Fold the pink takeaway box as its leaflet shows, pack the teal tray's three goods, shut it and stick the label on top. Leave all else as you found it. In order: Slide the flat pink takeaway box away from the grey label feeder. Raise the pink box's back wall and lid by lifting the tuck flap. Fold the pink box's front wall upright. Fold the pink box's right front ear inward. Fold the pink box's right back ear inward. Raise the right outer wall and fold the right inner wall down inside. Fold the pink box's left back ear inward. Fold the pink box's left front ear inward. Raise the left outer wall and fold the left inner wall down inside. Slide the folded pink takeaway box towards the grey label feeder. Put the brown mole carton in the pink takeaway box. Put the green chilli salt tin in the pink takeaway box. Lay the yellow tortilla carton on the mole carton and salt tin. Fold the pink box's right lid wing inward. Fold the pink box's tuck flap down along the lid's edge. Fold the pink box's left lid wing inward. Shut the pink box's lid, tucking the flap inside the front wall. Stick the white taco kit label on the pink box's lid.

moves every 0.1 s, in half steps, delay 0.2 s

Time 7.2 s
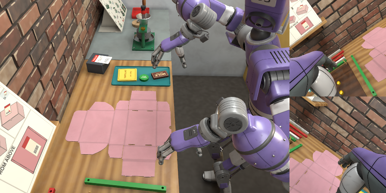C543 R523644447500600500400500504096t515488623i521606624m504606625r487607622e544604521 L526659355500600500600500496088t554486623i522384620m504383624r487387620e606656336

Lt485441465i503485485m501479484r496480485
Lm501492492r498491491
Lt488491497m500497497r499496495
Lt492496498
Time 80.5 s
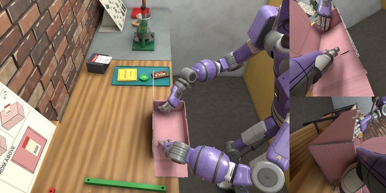C543 R522738479432573507489500401006t512535624i521556623m504555626r488558621e622700531 L528743401499600493521493402027t556396575i527357597m506352608r482355597e595682349

R502502503t500499500i500501500m500501500r500499500 L502520499m499503502
R502500503t500499500i500502500m500502500r500501500 L502520499m499504504
R501496502t500499500i500503500m500502500r500502499 Lm499504504
R500486500t500498500i500503500m500502500r500504500 L502512499
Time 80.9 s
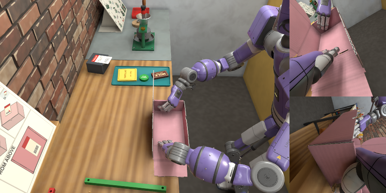C543 R523737480432573507489500401010t512532624i521557624m504557626r488558621e622700532 L528744402499600494520495402029t556396575i527357597m505348603r482355597e595683349

R500474500t501495500i500506501m500506500r500506500 Lm499505505
R500452500t502495500i500506501m500509500r500506501
R500432500t502497500i500504501m500507499
R500422500t501500501i500502501
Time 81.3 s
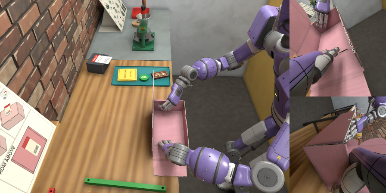C543 R523730480431572507489500401022t514527624i521563624m504565626r488565621e621699533 L528745402499600494520495402030t556396575i527357597m505347602r482355597e596683349

R501426497498502497500i500502501 L502504499
R500452481495516480500t501501500 L504484491
R499478463491532461500 L504464479493498497500
R499492452488540449500m500499501e439520425 L497456460492492498500
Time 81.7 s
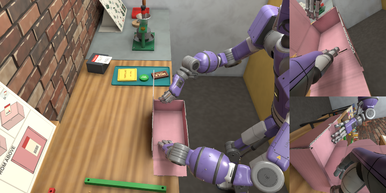C543 R523718478439578510482499402023t515528624i521565625m504566625r488566622e617697534 L529743401500600493520493402028t556396575i527357597m504350606r482355597e596683349

R501498451487542447500m500499500 L491460442491486496500m500497497
R504508449487542447500 L490468429489482493500m500495495
R509520448488542449500 L487472424489480493500
R512532446487542447500 L484474419487478494500
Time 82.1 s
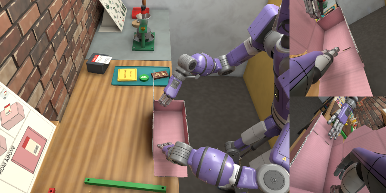C543 R525719467476596515454503411022t515528624i521566626m504565625r488566622e605700519 L527735388504599487530486406029t556396575i527357597m504348603r482355597e597677343

R513542448489538451500e467496445 L480476424488478496500
R509570464493526465500e487498475 L466484448491482496500
R504592484497514483500e509508492 L446488476493490497500
R502588496 L429496503496496498500
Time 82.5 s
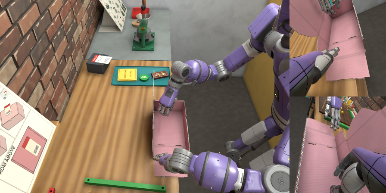C543 R529727459507599512438513423022t515528624i521566626m504565625r488566622e599700508 L523730375509598481541479411030t556396575i527357597m504347603r482355597e596672340

R502562499 L423498516
R500528500 L450500514
hold
Ri500504501m500501501
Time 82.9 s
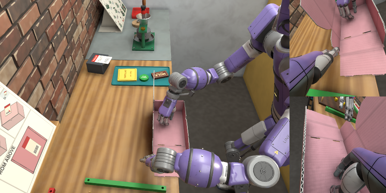C543 R528739457508599510436513424020t515528624i521562624m504565624r488566622e601701507 L510730376511597480543477413030t556396575i527357597m504347603r482355597e584672350

R503514505i501505501 L500502500
Rm500502501 L499502505
Ri501506502 L501504537
Ri500507502 L508508563
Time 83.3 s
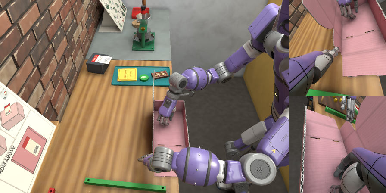C543 R528739458508599510436513424020t515528624i521562624m504564624r488566622e601702507 L510730376510597480543477413030t556396575i527357597m504347603r482355597e584672350

Rm500503502 L528506555
Ri500508502 L549500527e531502470
Ri501509503m500503502 L561496512497500499500
L563494520495500496500i501499499
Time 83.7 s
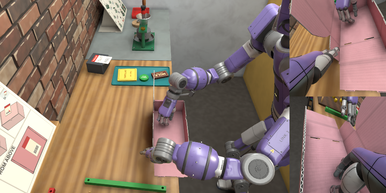C543 R528739458508599510436513424021t515528624i521563624m504565625r488566622e601701507 L515731386510597479543477413030t556396575i526357597m504347603r482355597e587675349

Ri501510503 L555494537495498496500
Rm500504501 L549490550493498497500
Ri500511502m500504501 L545488564493498497500
Ri500512502m500504502 L541488576494500494500i502500500
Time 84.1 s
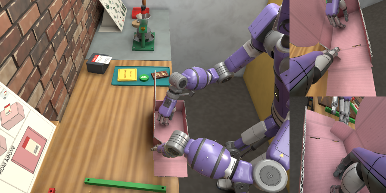C543 R528739458508599510436513424021t515528624i521563625m504565625r488566622e601701507 L527729393512596475544473414030t556396575i525357597m504347603r482355597e592675345

L535492586494500494500i503500499
Ri500513502 L523498589495500496500m501499499
L495502578496500498500i500499500
Ri500513502 L470504558496500498500r500499499
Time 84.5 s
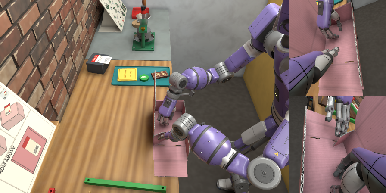C543 R529739458508599510436513424022t515528624i521563625m504566625r488566622e601701507 L535727409515595471544468416029t556396575i528357596m504348603r482355598e589678351

Ri500513502m499502501 L470502532
Ri500513502 L487502510i499501501r500500499
R504516502i500514502 Lr500501500
Lr499500499
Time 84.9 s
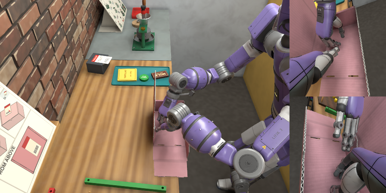C543 R529739458508599510437513424022t515528624i521564625m504566625r488566622e601701507 L531728417516594470543466417030t556396575i527357598m504347602r483356599e583679359

Ri501514502 Li500501500r499498498
Lr499499499
Ri501515502 L497502499i500501500r499499498
L496502498i500496495r498498498
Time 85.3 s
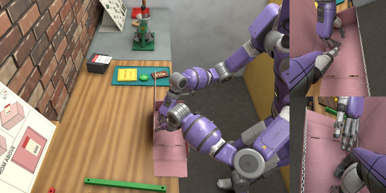C543 R529739458508599510436513424022t515528624i521565625m504566625r488566622e602701507 L531728417516594470543466417028t556396575i526361602m504347602r483356598e583679359

Lr498499499
Ri501515502
L497502499500498500500r497499498
Rm500501501
L507500489i501497496r497499499
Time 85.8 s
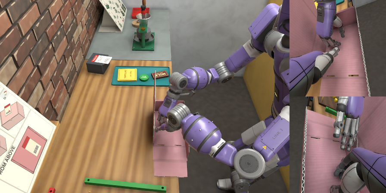C543 R529739458508599510436513424023t515528624i521565625m504567625r488566622e602701507 L531728417516594470543466417028t556396575i526360601m504347602r484355597e583679359

Ri502515502 L525496468503502501500
L531468463r498500500
Ri501515503m500501502 L517424478
L525414480504500502500
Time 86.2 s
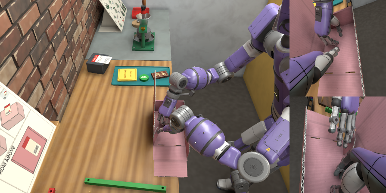C543 R529739458508599510436513424023t515528624i521566625m504566625r488566622e601701508 L535723411515594471543467416029t556396575i527360601m505347602r481355597e587678353

Rm500500501 L557452459509500504500r500499500
L593492433512498504500r501500501
L609512421515498505500r502501501
L611516421516500507500e631406391
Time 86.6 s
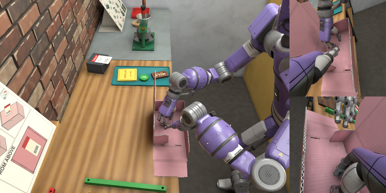C543 R529739458508599510436513424023t515528624i521565626m504566626r488566622e601701508 L549715402511597477545475414029t556396575i527360601m505347602r481354597e597672339

L610518420516500507500e623356403
L587536436512500504500
L549570461508500502500
Ri500515501 L507594484
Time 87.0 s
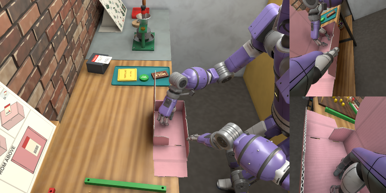C543 R529739458508599510436512424023t515528624i521566626m504566626r488566622e601701508 L569721389506599486545485412029t556396575i527360601m505347602r482355597e621649321

Rm500500499 L478596495
L456568501496502498500
L433526505493504497500
L417488513491506496500
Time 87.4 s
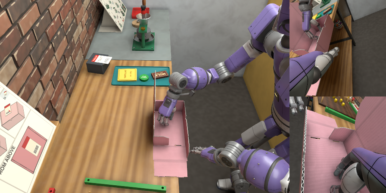C543 R529739458508599510436513424023t515528624i521566625m504566625r488566622e601702508 L566736387507599487545485412029t556396575i527360601m505347602r483355597e621659324

L403466521488508496500
L403460537488508496500r498499499
L420466553488508496500
Ri501514503 L450476565488508496500m499498498
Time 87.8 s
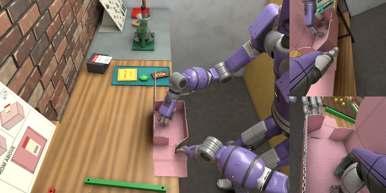C543 R529739458508599510436513424023t515528624i521566625m504566625r488566622e601702508 L548732391509597479539477411028t556396575i527360601m505348603r482355597e607671333

L484484570488508496500m499498498
L518492564489508497500
L541496557492508498500i500496494m500501500
L542498538495504499500i501496494r501500500
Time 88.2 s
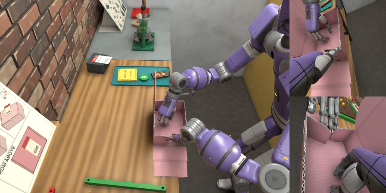C543 R529739458508599510436513424023t515528624i521566625m504566625r488566622e601701507 L544727406511595470533468411029t556396575i526360601m504346602r482355597e595677344

Li501495493
Ri500515502 Li502496493
L500502500i502496493
Li502497494
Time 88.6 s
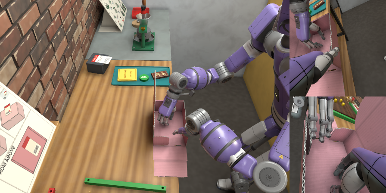C543 R529739458508599510436513424023t515528624i521566626m504566625r488566622e601701508 L548727409511594468532466411029t556396575i526358599m504347602r483355597e595678346

Li502497494
Li502498494
L489500493i502497493
L470500481503498501500i502498494
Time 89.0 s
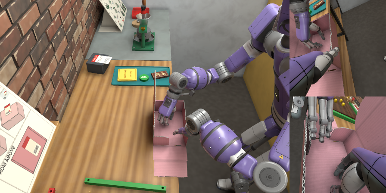C543 R529739458508599510436513424023t515528624i521566626m504566625r488566622e601701508 L549727409511594468532466411030t556396575i526356596m504347602r483355597e595679346

L462480476505496501500i502499497
L476440484i501499498
L497424479503500501500i500500501
Ri501515502 L512446451509502504500i499501504
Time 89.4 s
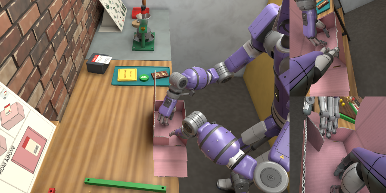C543 R529739458508599510436513424023t515528624i521565625m504566625r488566622e601702508 L543722405511595471533469411031t556396575i528354591m504347602r483355597e594676344

L524482416516502504500
L532512394522504505500i499502504e596436415
L537538394526506508500i499502503e603426422
L543568416530510508500e588436445
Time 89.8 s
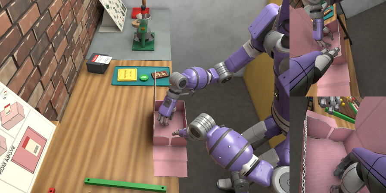C543 R529739458508599510436513424023t515528624i521566625m504566625r488566622e601702508 L549717388506598482532481407030t556396575i527356595m504347602r483355597e606666331

L544592434533510513500
L541606447533508520500
L534610459531504528500
L531616470530502534500
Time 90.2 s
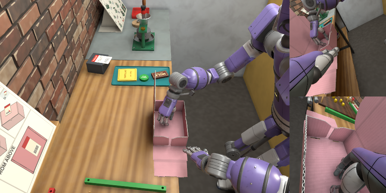C543 R529739458508599510436512424023t515528624i521566625m504566625r488566622e601701508 L557733378497600503527504404030t556396575i527357597m504347602r483355597e622656323

Ri500515502 L522618478527500533500
L506614483521500527500
L477584493513500518500
L447544501
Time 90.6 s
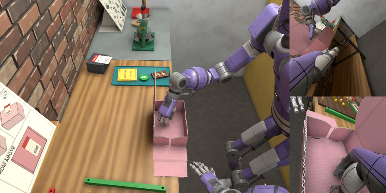C543 R529739458508599510436513424023t515528624i521566625m504566625r488566622e601701508 L560758373474594523523529407030t556396575i527357597m504347602r483355597e632673329

L440502506
L463464504
L478452502
L463462501r499500500
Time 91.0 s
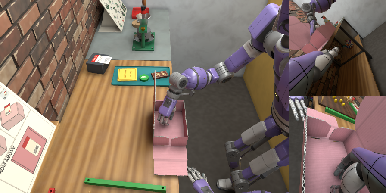C543 R529739458508599510436513424023t515528624i521566625m504566625r488566622e601701508 L551758373472593524523530407030t556396575i527357597m504347602r483355597e627680334

Ri501515502 L446468500499500498500e462490499
L448454494500500493500m500499500
L461436493499498487500
L469426502499496482500m499500500
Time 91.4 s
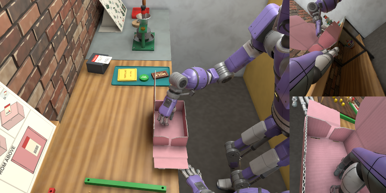C543 R529739458508599510436513424023t515528624i521566625m504566625r488566622e601702508 L543750373474594523523529407030t556396575i527357597m505347602r482355597e621677332

L473428516499496482500m499499499
L474428530500496481500
L474434542499496482500
L472438550498496485500
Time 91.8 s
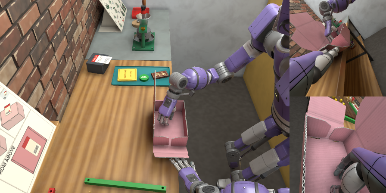C543 R529739458508599510436513424023t515528624i521566625m504566625r488566622e601701508 L538735375486597522529525408029t556396575i527357597m504348604r482355597e616670329

L471448557498498489500
L469452565496500493500m500498497e459494513
L470460567495500496500
L474470562496500498500
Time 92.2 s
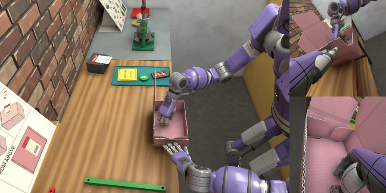C543 R529739458508599510436513424023t515528624i521566625m504566625r488566622e601701508 L531723388494598518532519407030t556396575i527357597m504347603r482355597e608667331

L480482549497500499500
Ri500515502 L489492525
hold
hold
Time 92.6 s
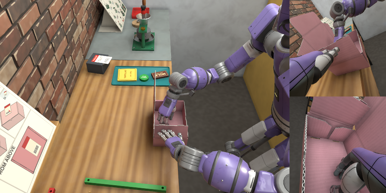C543 R529739458508599510436513424023t515528624i521566625m504566625r488566622e601701508 L528719396494598516533517407030t556396575i527357597m504346602r482355597e602668334

hold
Lm501500500
Lt508506503i499504504m500502502
Lt522530518i497514514m500510509r501505505
Lt515559536i496524520m500521516r503515513
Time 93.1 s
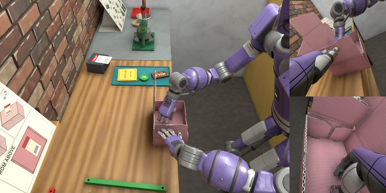C543 R529739458508599510436513424023t515528624i521566625m504566625r488566622e601701508 L528719396494598517533518407031t558398575i526358598m504347602r482355597e602668334

Lt483582544i496530521m500533518r504529520
Lt445584531m500529513r504524515
Lt449553514i499514507m500519507r502517508
Lt470530499m501516503r501511505
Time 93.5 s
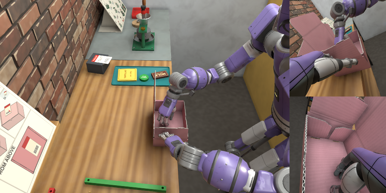C543 R529739458508599510436513424023t515528624i521566625m504566625r488566622e601701508 L528719396494598517533518407073t563468619i522385620m504376621r486378615e602668334

Ri501515502 Lt488513497m501513501
Lt492506498
Lt494502499r500502500
Lt497499500i500503501m500505500r500502500
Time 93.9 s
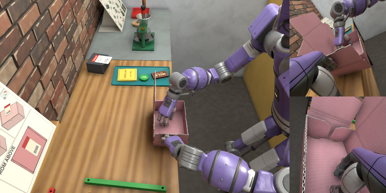C543 R529739458508599510436513424023t515528624i521566625m504566625r488566622e601701508 L528719396494598517533518407096t518512623i521395624m504398626r487392622e602668334

L495492515506502506500t499495501i499508501m500506500r500505500
L489480537515504514500t500491501r500505500
L487476548520506518500t500492501i500505500m500505500r500505500
L488478549520508521500t500494500i500504500m500505500r500505500
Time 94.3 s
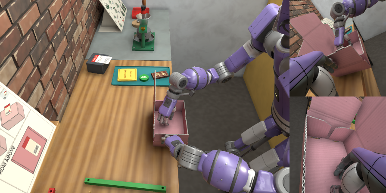C543 R529739458508599510436513424023t515528624i521566625m504566625r488566622e601701508 L528718398491598519531521407091t515508624i521401626m504404626r487396622e602669335

L487486545513506522500t500495500i500504500m500505500r500505500
L488496542509506523500t500495500i500503500m500505500r500505500
L489504539504506523500t500495500i500503500m500505500r500505500
Ri500514502 L490510538504504523500t500495500i500503500m500505500r500505500
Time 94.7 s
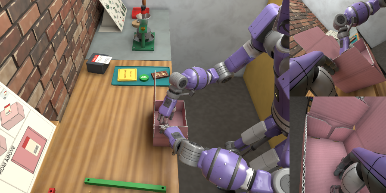C543 R529739458508599510436513424023t515528624i521566625m504566625r488566622e601701508 L524713409476592532521537409074t515499624i521409626m504411626r487404622e602674337

L490514538504504523500t500495500i500503500m500505500r500505500
L490518538504504523500t500495500i500503500m500505500r500505500
L491522536502504520500t500495500i500503500m500505500r500505500
Ri501514502 L493526535499502517500t500496500i500504500m500505500r500505500e499518517
